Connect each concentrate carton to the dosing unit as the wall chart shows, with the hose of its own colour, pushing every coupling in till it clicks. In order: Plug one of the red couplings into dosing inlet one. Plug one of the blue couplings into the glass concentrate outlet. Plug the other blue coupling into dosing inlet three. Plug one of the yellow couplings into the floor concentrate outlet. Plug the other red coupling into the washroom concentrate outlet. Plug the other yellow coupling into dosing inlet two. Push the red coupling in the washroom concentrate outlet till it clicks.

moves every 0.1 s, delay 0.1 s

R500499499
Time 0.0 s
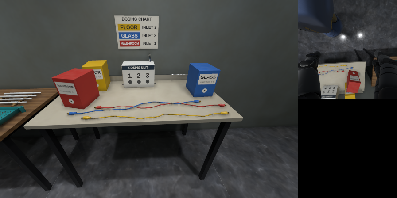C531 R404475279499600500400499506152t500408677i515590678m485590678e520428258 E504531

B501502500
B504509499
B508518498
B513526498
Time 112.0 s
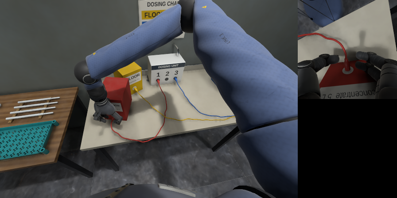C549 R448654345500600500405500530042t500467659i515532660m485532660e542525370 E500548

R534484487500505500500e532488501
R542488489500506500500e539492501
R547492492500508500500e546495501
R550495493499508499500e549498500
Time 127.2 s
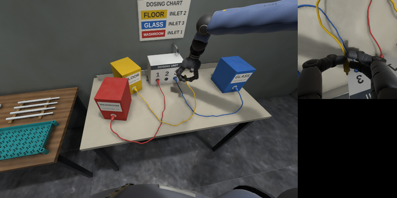C549 R565634415493600507403492523001t500486658i515504660m485515660e648514338 E500548

R461529513501488501500e471516526
R465529515501491501500e472518524
R470529516501493501500e473519522
R478526517501495501500e478519518
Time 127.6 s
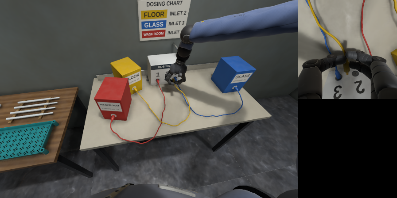C549 R547649422491599505401491506001t500486658i515504660m485515660e631521353 E500548

R485522517501497501500e483519514
R491517514e485514511
R494513510e489512508
R497505506
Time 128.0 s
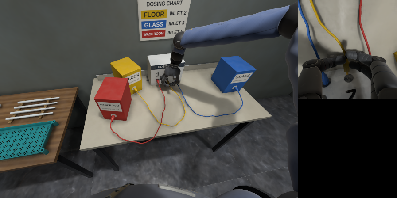C549 R543657428490599505401490503001t500486658i515504660m485515660e625526357 E500548

R499500501501500500500t500515491i500486491m500484492
R500498499t500513492i500488492m500486493
Rt500510494i500490494m500489494
Rt500507497i500493496m500491496
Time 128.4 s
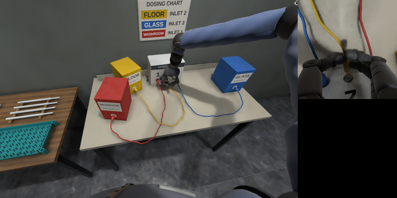C549 R543658429490599506401490502001t500486658i515504660m485515661e624527358 E500548

hold
hold
hold
hold
hold
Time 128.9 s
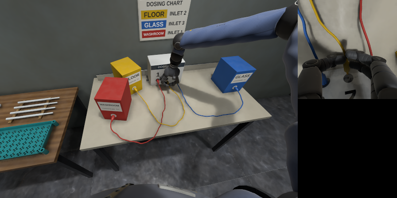C549 R543658429490599506401490503002t500485658i515504661m485515661e624527358 E500548

hold
hold
hold
hold
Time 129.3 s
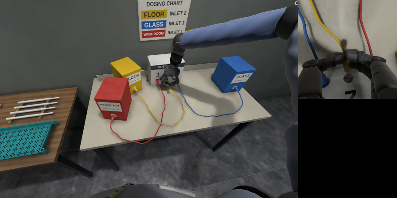C549 R543658429490599506401490503002t500485658i515504661m485515661e624527358 E500548

hold
hold
hold
hold
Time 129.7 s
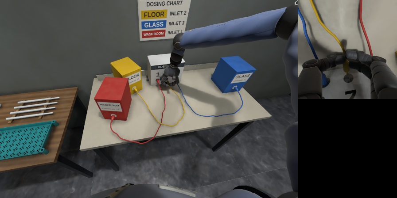C549 R543658429490599506401490503001t500485658i515504661m485514661e624527358 E500548

hold
Rt500508496i500492495m500492496
hold
hold
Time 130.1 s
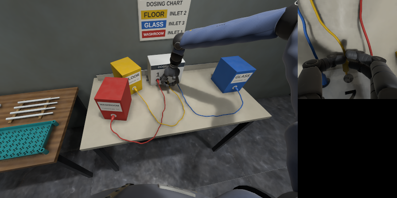C549 R543658429490599506401490503001t500485658i515504661m485513660e624527358 E500548

hold
Rt500509495
hold
hold
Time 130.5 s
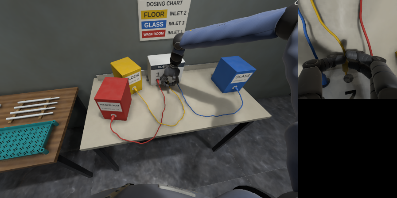C549 R543658429490599506401490503000t500485658i515504661m485512660e624527358 E500548

hold
hold
hold
Rm500492496
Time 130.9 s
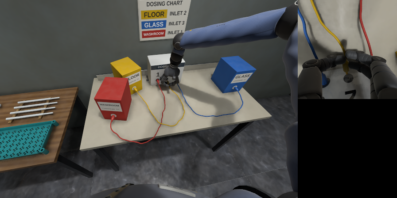C549 R543658429490599506401490503001t500485659i515504661m485513660e624527358 E500548

hold
Ri500492495
hold
hold
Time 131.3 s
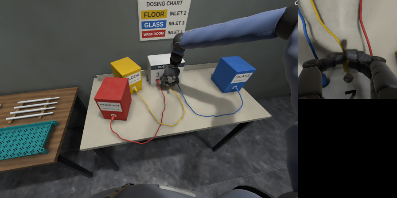C549 R543658429490599506401490503001t500485659i515504661m485513661e624527358 E500548

hold
hold
hold
Ri500493496
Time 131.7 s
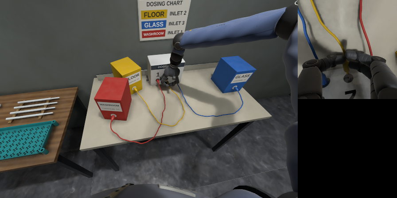C549 R543658429490599506401490503001t500485659i515503660m485513661e624527358 E500548

hold
Rt500509495
hold
hold
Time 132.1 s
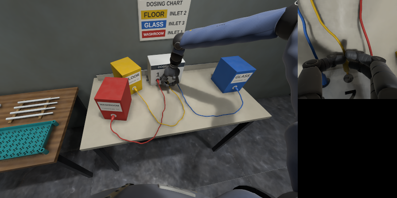C549 R543658429490599506401490503001t500485659i515503660m485513661e624527358 E500548

Rt500510494i500492495
Rt500509495i500493496
hold
Rt500511494i500492495m500490495
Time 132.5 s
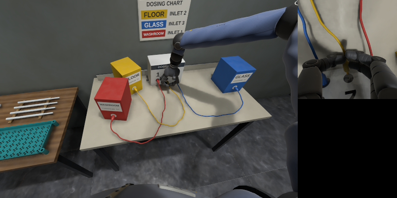C549 R543658429490599506401490503001t500485659i515503660m485513661e624527358 E500548

Rt500509495i500493496m500492496
Rm500491496
Rm500492496
hold
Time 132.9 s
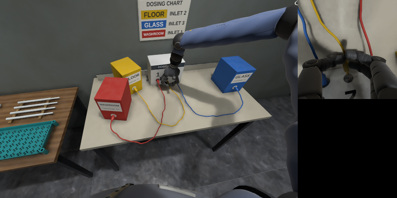C549 R543658429490599506401490503001t500485659i515503660m485513661e624527358 E500548

Rt500510494m500491496
Rt500509495m500492496
hold
hold
